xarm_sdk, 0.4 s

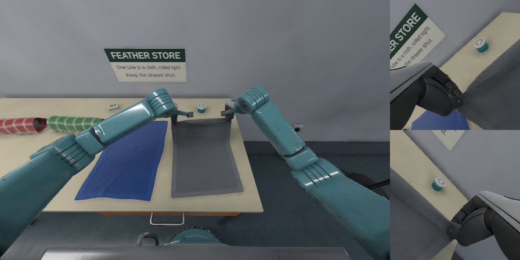R 592 -155 939, 4 -1 -100, 100 8 4, 0, tips 16 44 122, 17 60 125, 3 56 123. L 572 96 940, 4 1 -100, -100 -9 -4, 0, tips 14 -43 122, 19 -59 125, 4 -57 124. Base. Head 0 49. Camera 146 1 1372, 66 0 -75, 0 -100 0
right.set_servo_cartesian([592.5, -155.0, 939.1, 177.6, 0.5, 94.8])
right.set_gripper_position(0)
right.move_thumb(15.5, 43.7, 121.5)
right.move_index(16.7, 60.0, 125.1)
right.move_middle(3.4, 55.8, 123.4)
left.set_servo_cartesian([572.4, 95.9, 940.1, -177.8, 0.2, -85.1])
left.set_gripper_position(3)
left.move_thumb(13.6, -42.7, 122.2)
left.move_index(18.8, -59.0, 125.0)
left.move_middle(4.4, -57.2, 124.2)
base.move(0.0, 0.0, 0.0)
head.move(0.1, 48.8)

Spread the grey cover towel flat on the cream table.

right.set_servo_cartesian([589.7, -155.5, 940.8, 177.5, 0.5, 94.7])
right.move_thumb(18.6, 66.1, 110.0)
right.move_index(19.5, 38.5, 116.2)
right.move_middle(4.7, 49.6, 120.8)
left.set_servo_cartesian([569.6, 95.7, 941.8, -177.6, 0.3, -85.1])
left.set_gripper_position(0)
left.move_thumb(19.0, -67.8, 109.7)
left.move_index(19.7, -38.2, 116.0)
left.move_middle(4.5, -50.1, 120.7)
base.move(-81.3, -6.9, 0.0)
